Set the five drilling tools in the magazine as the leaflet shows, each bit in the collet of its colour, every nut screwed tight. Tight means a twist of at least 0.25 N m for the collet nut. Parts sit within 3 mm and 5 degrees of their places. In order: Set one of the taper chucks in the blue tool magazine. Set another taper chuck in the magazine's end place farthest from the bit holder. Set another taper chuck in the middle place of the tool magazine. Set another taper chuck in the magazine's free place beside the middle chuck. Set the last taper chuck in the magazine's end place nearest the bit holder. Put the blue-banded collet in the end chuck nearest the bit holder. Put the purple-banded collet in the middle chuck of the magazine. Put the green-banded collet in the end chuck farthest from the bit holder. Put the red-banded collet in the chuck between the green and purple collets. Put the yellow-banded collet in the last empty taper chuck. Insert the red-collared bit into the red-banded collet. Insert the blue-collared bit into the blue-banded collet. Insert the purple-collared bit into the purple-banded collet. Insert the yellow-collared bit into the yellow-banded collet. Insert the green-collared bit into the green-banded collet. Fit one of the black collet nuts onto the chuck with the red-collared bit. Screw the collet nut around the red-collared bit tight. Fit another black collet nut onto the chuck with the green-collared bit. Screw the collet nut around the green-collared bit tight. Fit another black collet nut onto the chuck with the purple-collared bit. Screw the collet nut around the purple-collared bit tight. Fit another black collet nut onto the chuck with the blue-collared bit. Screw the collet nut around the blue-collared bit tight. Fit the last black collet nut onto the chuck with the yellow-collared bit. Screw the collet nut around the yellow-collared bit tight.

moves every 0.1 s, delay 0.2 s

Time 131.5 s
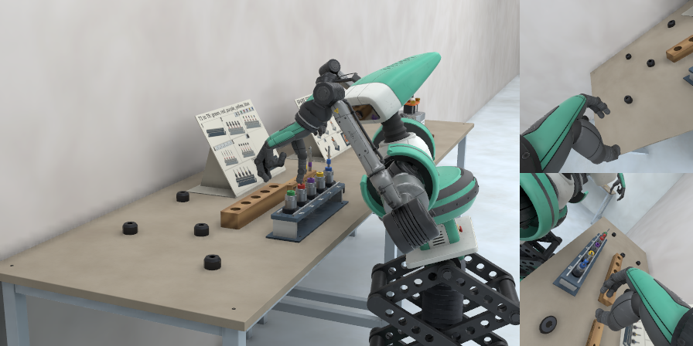C514 R553615854499600497452496412029t516525624i524569626m506569626r490540566l478540559e626620874 L516603658499600500595501470060t515491624i524416625m507416625r490459566l478461560e581622621

R494512550502516499500e504500500
R495512550502517500500e502499500
R495513550501517500500
R494514550501517500500
R494516549502517500500
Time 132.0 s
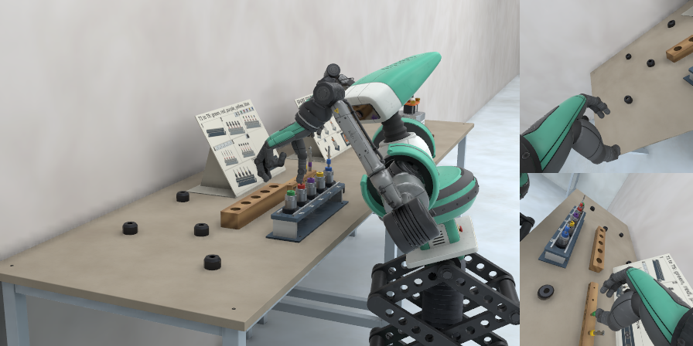C514 R551621878499600498430498429029t516525624i524569626m506569626r490540566l479539560e628621874 L516603658499600500595501470060t515491624i524416625m507416625r490459566l478461560e582622621

R495524542502517499500
R496532533502516499500
R498538519502510500500
R500540507
R500532501
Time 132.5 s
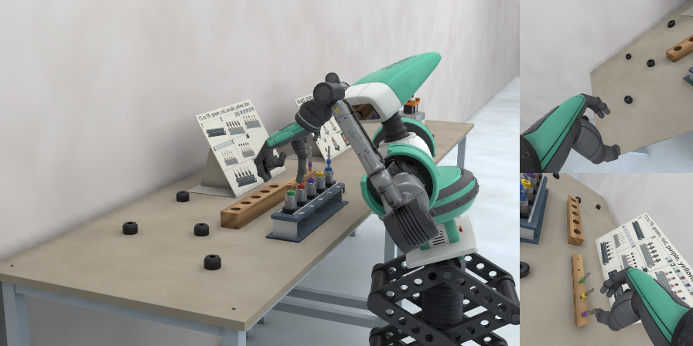C514 R548633904500600499410500456029t516525624i524569626m506569626r490540566l479539560e627621874 L516603658499600500595501470060t515491624i524416625m507416625r490459566l478461560e582622621

R500521500e508501499
R500510499e505499499
hold
hold
hold
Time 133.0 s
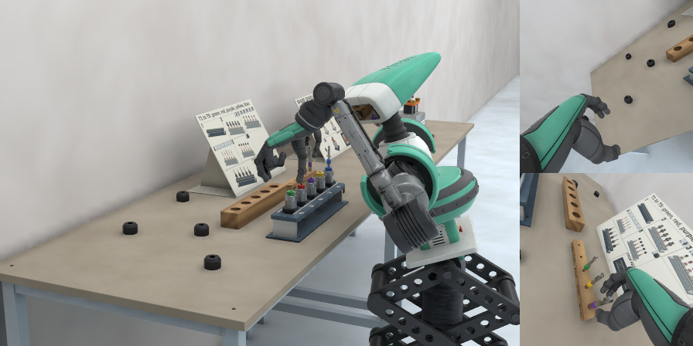C514 R548647906500600500409500459029t516525624i524569626m506569626r490540566l479539560e632624873 L516603658499600500595501470060t515491624i524416625m507416625r490459566l478461560e581622621

R502509500t499503500i500496500m500496500
R504518500t499505500i500493500m500494500
R503518500m500494500
R501512499t500504500i499493499m500494499
R500506499t500504500i500493499m500494499
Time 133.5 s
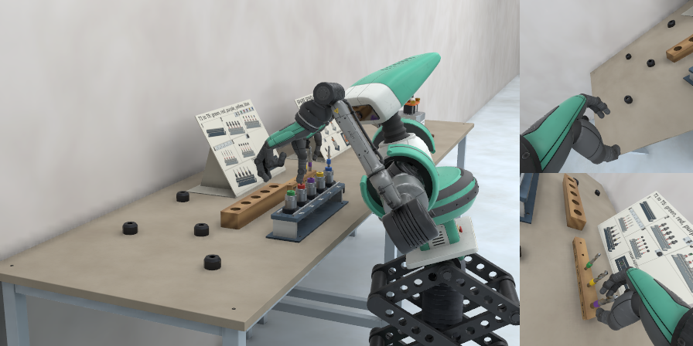C514 R549651906500600500409500459023t515527624i524565626m506566626r490540566l479539560e633626872 L516603658499600500595501470060t515491624i524416625m507416625r490459566l478461560e581622621

Rt500504500i500494500m500494500
Rt500504500i500496500m500495500
Rt500505500i500495500m500495500
Rt501500500i500499500m500495500
Rt500503499i499498499m500499499
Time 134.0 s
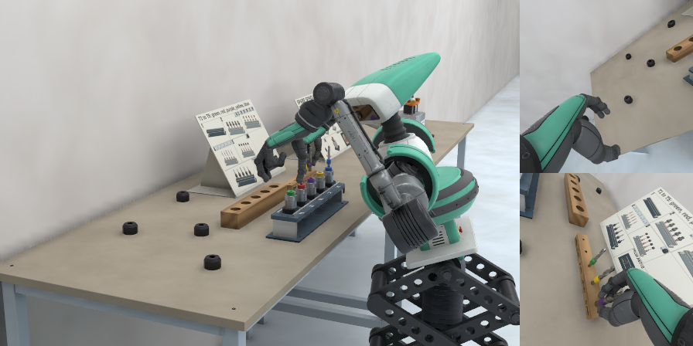C514 R549654906500600500409500459009t515533624i524557626m506557625r490540566l479539560e634626872 L516603658499600500595501470060t515491624i524416625m507416625r490459566l478461560e581622621

Rt501508497i499497498m500498498r500500499l500501499
Rt501512496i499496498m500497497r500500497l500500497e500496501
Rt501511497l501500497
R500499500499500500500i498495498m499495498r500500497l501500497e502491501
Ri498494498r500500497l501501497e502490501
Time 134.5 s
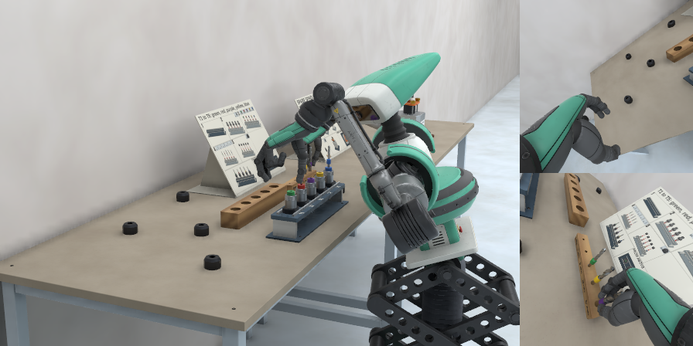C514 R549655906500600500409500459006t515535624i524555625m507555625r490540565l479539559e635626872 L516603658499600500595501470060t515491624i524416625m507416625r490459566l478461560e581622621

Re502490500 Le500499500
Rr500500497l500500498
Rt500510497r500500497l500500498
Rl500500498e501497500 Le500500499
Rt500511497r500501498l500501498
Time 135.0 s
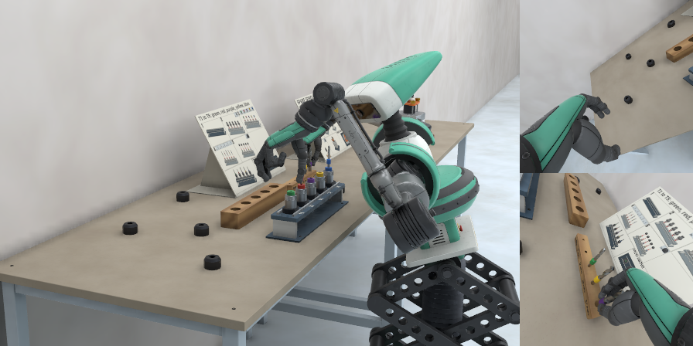C514 R549654906500600500409500459005t515535624i524555625m506555625r490540561l479540555e635622872 L516603658499600500595501470060t515491624i524416625m507416625r490459566l478461560e582622621

hold
hold
R500492500501500500500r499501499l500501499
R500484500
R500474499501500501500e495504502
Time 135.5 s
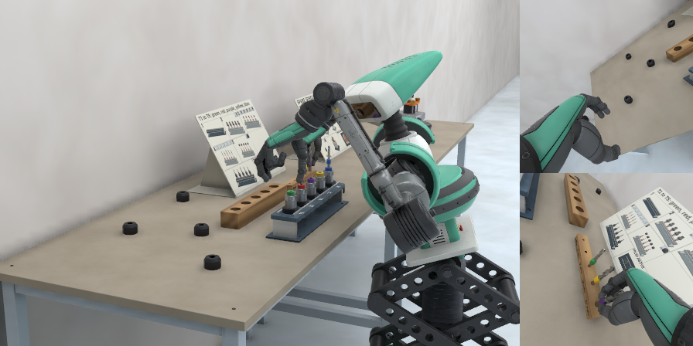C514 R549654906500600500409500459005t515535624i524555625m506555625r490541558l479541552e635621872 L516603658499600500595501470060t515491624i524416625m507416625r490459566l478461560e582622621

R500465499501499500500r500502499e490505503
R500455496500494500500e481500505 Le500499499
R499448491500489500500e476490506
R500447483500486500500
R499452474500485499500
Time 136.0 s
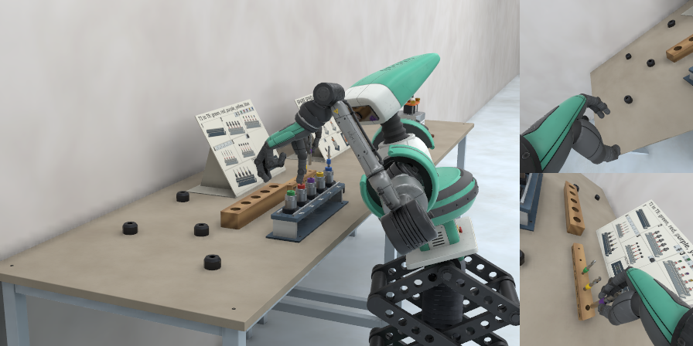C514 R549639905499600501410500456005t515535624i524555625m506555625r490543556l478542551e631622873 L516603658499600500595501470060t515491624i524416625m507416625r490459566l478461560e581622621

R498459465500485499500
R497466457500486499500
R497474451500486500500
R497480448499485500500
R498486446499485500500
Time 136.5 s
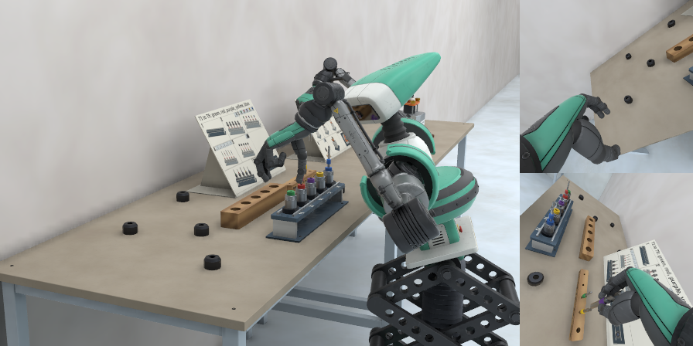C514 R548616890499600501425500434005t515535624i524555625m506555625r490543556l478542551e622616875 L516604658499600500595501470060t515491624i524416625m507416625r490459566l478461560e582622621

R497491445499485500500
R497495444499485500500
R497497444499486499500
R497500444499486500500
R497502444499485500500
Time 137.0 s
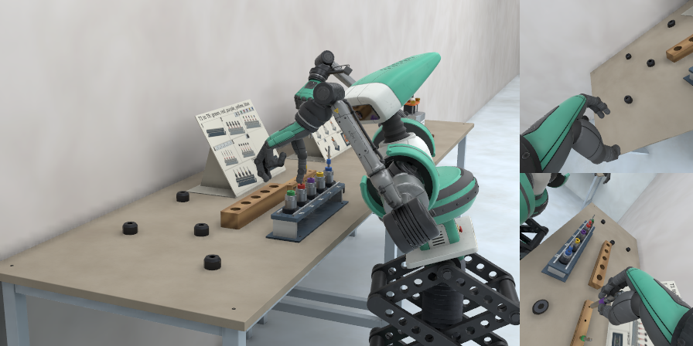C514 R546609862499600501445501416005t515535624i524555625m506555625r490543556l478542551e619613875 L516603658499600500595501470060t515491624i524416625m507416625r490459566l478461560e582622621

R497503444499485500500
R497504444499486500500e483491500
R497505444499486500500e479492499
R497505444498485500500
R497504444498485500500
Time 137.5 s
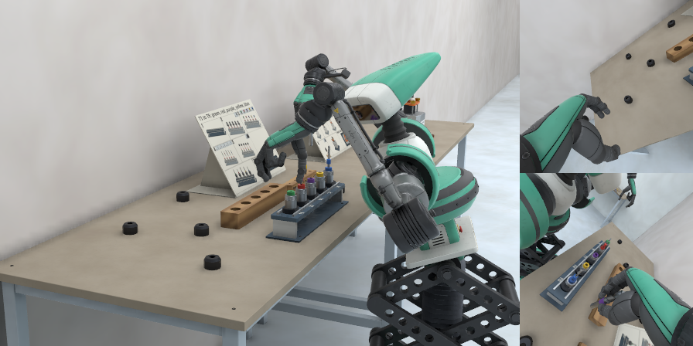C514 R544610832499600502469501405005t515535624i524555625m506555625r490543556l478542551e613609875 L516603658499600500595501470060t515491624i524416625m507416625r490459566l478461560e582622621

R497504444499486500500
R497505443499486500500
R497505444499486500500e463485488
R497509446499486500500e460488485
R497514451499485500500
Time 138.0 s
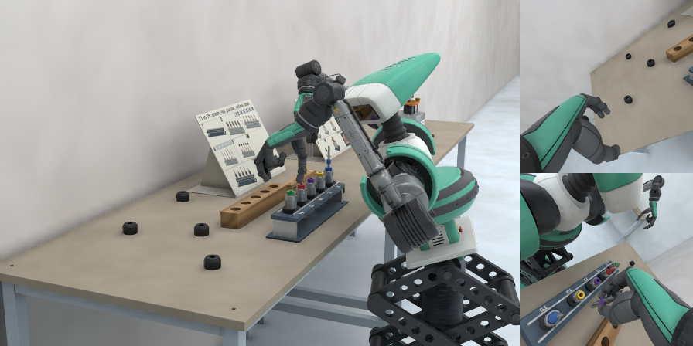C514 R542612803499600501496501400005t515535624i524555625m506555625r490543556l478542551e598601872 L516603658499600500595501470060t515491624i524416625m507416625r490459566l478461560e581622621

R498518465499485500500
R499519481499487500500
R500512492498492500500
hold
R501500500
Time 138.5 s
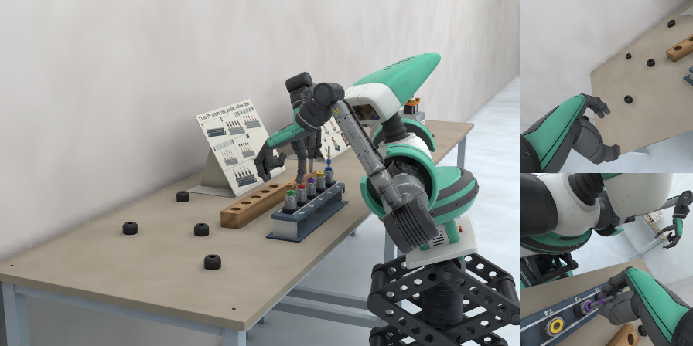C514 R541619781499600501522501402005t515535624i524555625m506555625r490543556l478542551e581597866 L516604658499600500595501470060t515491624i524416625m507416625r490459566l478461560e582622621

hold
R500500500
R499502501500500499500
R499504501500500498500t499510497m500495497
R499505501
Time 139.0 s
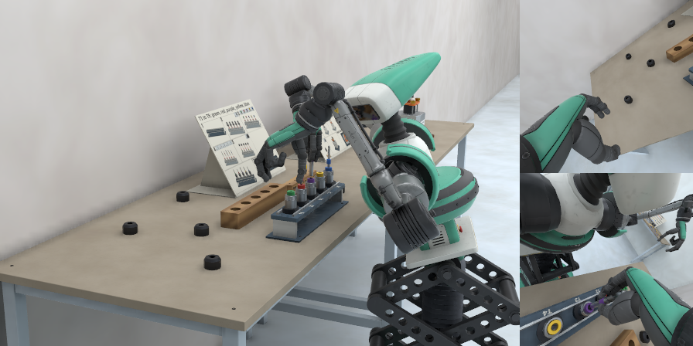C514 R541621781499600499525500403005t515535624i524555625m506555625r490543556l478542551e581598866 L516603658499600500595501470060t515491624i524416625m507416625r490459566l478461560e582622621

R500505501
R501505500
R500505500
R500505500
R500505500
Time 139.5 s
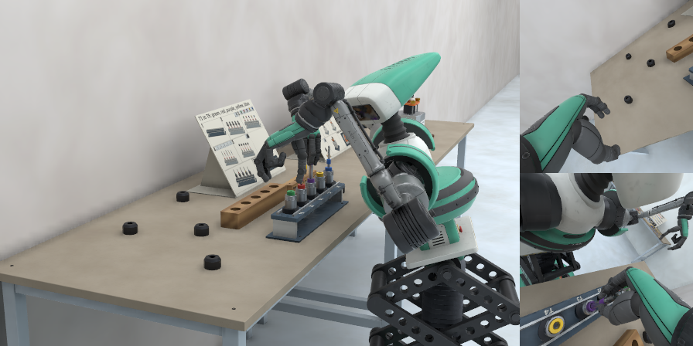C514 R540624781501600499525499403005t514535624i523555625m506555625r490543556l478542551e581599866 L516603658499600500595501470060t515491624i524416625m507416625r490459566l478461560e582622621

R500505500
R500505500
R501505500
R501505500
R500505500
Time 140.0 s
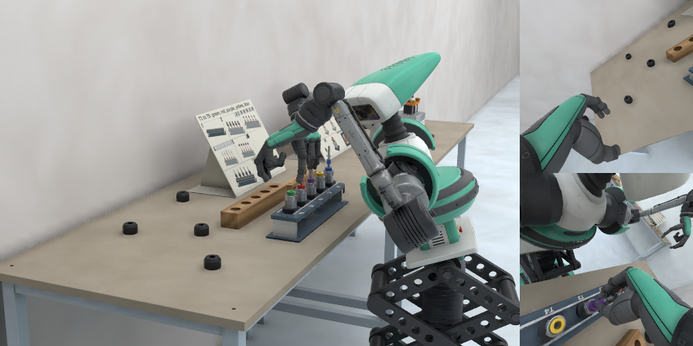C514 R540627781501600499524499403005t514535624i523555625m506555625r490543556l478542551e581600866 L516603658499600500595501470060t515491624i524416625m507416625r490459566l478461560e582622621

R500505500t501510497
R500506500
R500506500
R500505500
R500503500
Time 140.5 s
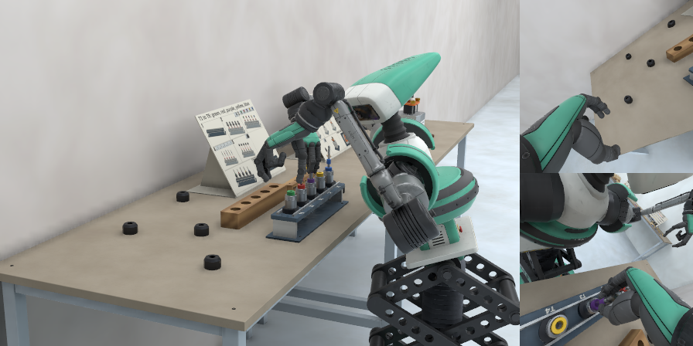C514 R540630781501600499524499403005t514535624i523555625m506555625r490543556l478542551e582601867 L516603658499600500595501470060t515491624i524416625m507416625r490459566l478461560e582622621

R501502500
hold
R500499500
hold
R500500500
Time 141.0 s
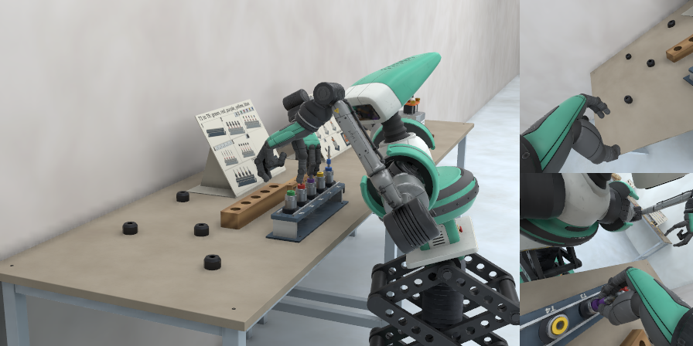C514 R540631781501600499524499403005t514535624i523555625m506555625r490543556l478542551e582601867 L516603658499600500595501470060t515491624i524416625m507416625r490459566l478461560e582622621

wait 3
Rt501507498i499496499m500496499
Rt500502500i500499500m500499500
R500500500500499500500t500499500i500501500m500501500
R500499500t500499500i500501500
R500493500t500498500i500502500m500502500
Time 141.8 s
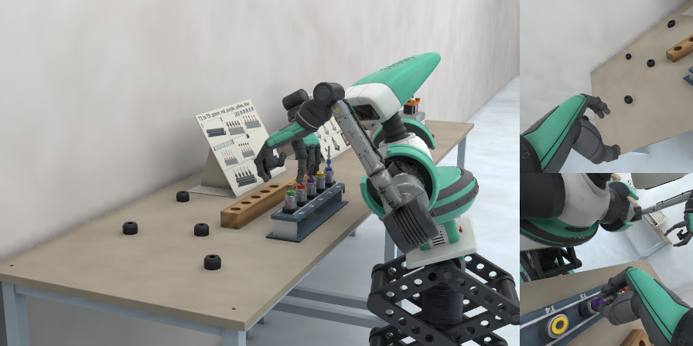C514 R540631781501600499524499403006t514535624i524555626m506556625r490543556l478542551e582601867 L516603658499600500595501470060t515491624i524416625m507416625r490459566l478461560e582622621

R500484500500501500500t500498500i500503500m500503500
R501473500t500494500i500508500m500507500r500499502l500499501
R501466500t501492500i500511500m500510500r500498504l500499503
R500463500t501494500r500499503l500499503
R500463502500501500500r500499506l501499505
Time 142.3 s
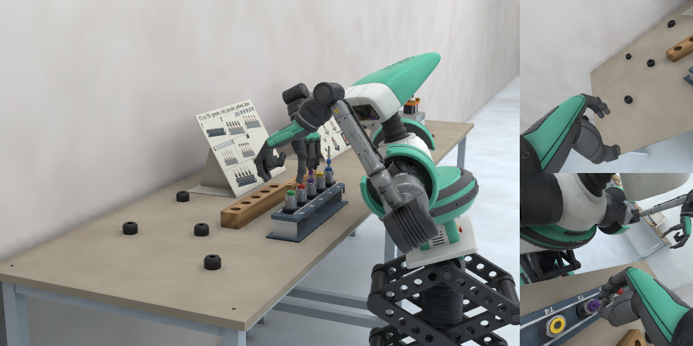C514 R540625781501600499525499403014t514531625i524560626m506560625r490543556l478541551e581598866 L516603658499600500595501470060t515491624i524416625m507416625r490459566l478461560e582622621

R500466515500508500500l500499503
R501473529500515500500r500499505l500500503e521501510
R502488542500519500500r500500502l500500502e530513517
R501502549500519500500r500500502
R501510550500519500500l501500501
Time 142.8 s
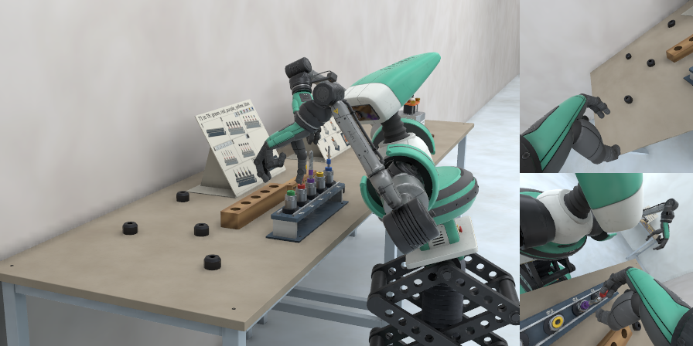C514 R540607787500600499513499401028t515525625i524568626m506568625r490540564l478540557e585594866 L516604658499600500595501470060t515491624i524416625m507416625r490459566l478461560e582622621

R501512549501519500500l501500501
R501513549501519500500
R501512549500519500500
R501513550500519500500l500499501
R501513550501519500500
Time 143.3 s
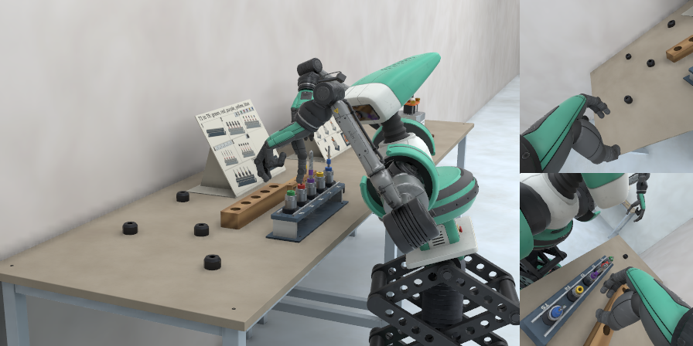C514 R541611814500600499477499403028t515525625i524568626m506568625r490540566l479540559e605605874 L516603658499600500595501470060t515491624i524416625m507416625r490459566l478461560e581622621

R501512549501519500500
R501512549501519499500
R501512549501519499500
R501512550501519500500
R501513550501519500500
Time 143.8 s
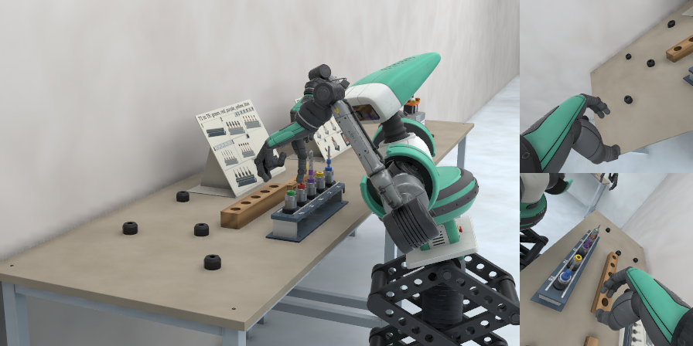C514 R542618841500600498444499417028t515525625i524568626m506568625r490540566l479539560e621615875 L516603658499600500595501470060t515491624i524416625m507416625r490459566l478461560e581622621

R501513549501519500500e516509498
R501512549501519500500e514506498
R501512550501519500500e511504498
R500513550501519500500
R499513549501519500500
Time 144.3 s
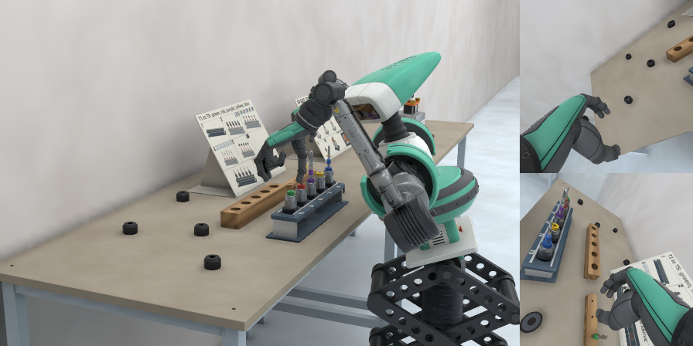C514 R543625867500600498419499442028t515525625i524568626m506568625r490540566l479539560e629621874 L516603658499600500595501470060t515491624i524416625m507416625r490459566l478461560e582622621

R500517546501519500500
R501522540501518501500
R500531524501511501500
R499536508e513505496
R499530500
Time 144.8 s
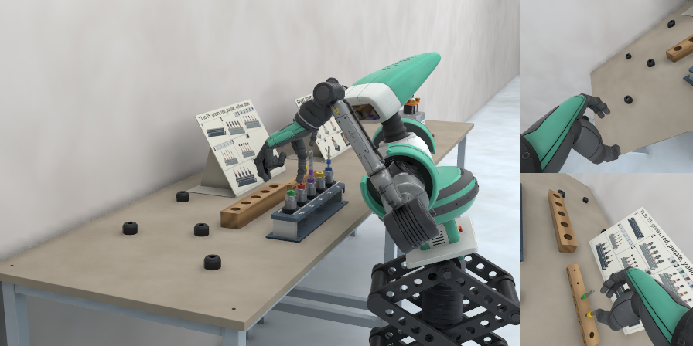C514 R544634892500600498404499473028t515525625i524568626m506568625r490540566l479539560e633624872 L516603658499600500595501470060t515491624i524416625m507416625r490459566l478461560e582622621

R500520499501500500500
R500509499
hold
hold
hold
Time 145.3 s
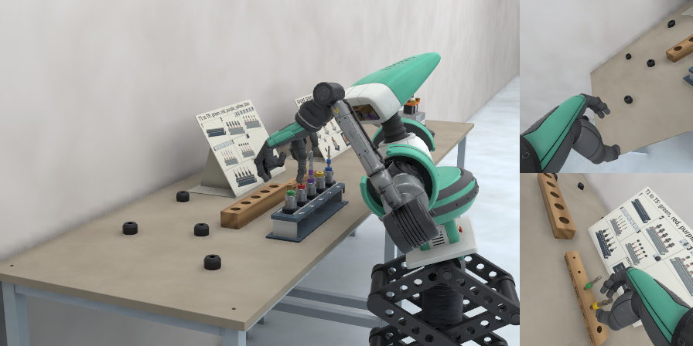C514 R543648894500600500403500476028t515525625i524568626m506568625r490540566l479539560e638626871 L516603658499600500595501470060t515491624i524416625m507416625r490459566l478461560e581622621

R500508501t500506500i500494500m500495500
R501516502
R501517502t500506500i500494500m500495500
R501512500t500505500i500494500m500495500
R500506500t500505500i500494500m500495500
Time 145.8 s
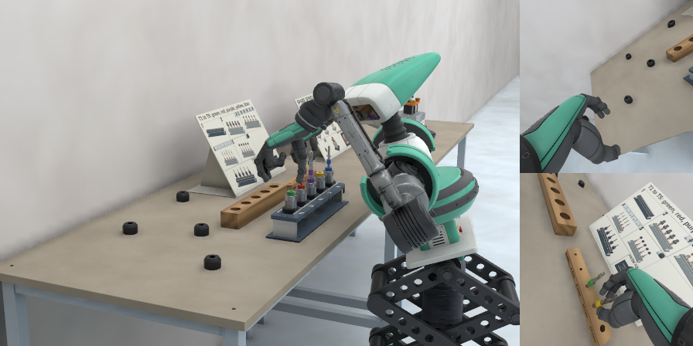C514 R544652895500600500403500476019t515530625i524563626m506564625r490540566l479539560e638627870 L516603658499600500595501470060t515491624i524416625m507416625r490459566l478461560e581622621

Rt500505500i500494500m500495500
Rt500506500i500493500m500495500
Rt500500499i500496500m500495500
Ri499499499m500495500
Rt501507498i499495498m500499499
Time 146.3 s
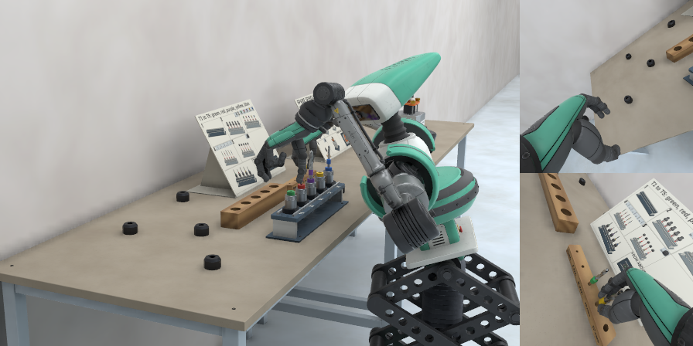C514 R544654895500600500403500476007t515535625i525556627m506557626r490540566l479539560e639627870 L516603658499600500595501470060t515491624i524416625m507416625r490459566l478461560e581622621

R501498500t501514497i499494498m500499498r500500498l500501498
R501492500r500500497l501500497
R500484500m500497498l501500497
R500474500t502510497i498493497m500495498r500500497l501501497
R500465499501499499500i498492497r500500497l501500497
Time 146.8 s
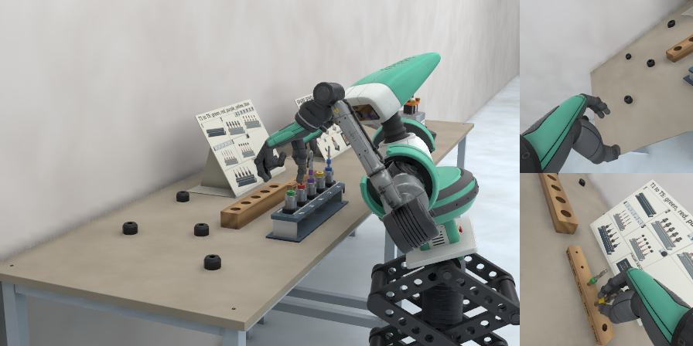C514 R544652895500600500403500476005t514537625i525556626m506557625r490540564l479539557e639627870 L516603658499600500595501470060t515491624i524416625m507416625r490459566l478461560e581622621

R500457495501493499500t503511496m499494497l500500498
R500452490500486500500t503513496i497492497r500500497l500500498
R501453482500483500500l500500498
R502457473500482500500i497491497r500501497l500501498
R502464464500482499500l500501498
